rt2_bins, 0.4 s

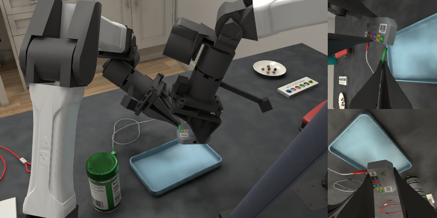R 209 -32 110, 7 31 -95, -96 26 1, 34. L 271 3 105, -47 -70 -54, 12 56 -82, 4. Camera -271 227 559, 76 -28 -58, -33 -94 1

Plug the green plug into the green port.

0 128 128 128 128 128 128 152 127 127 128 128 128 128 255
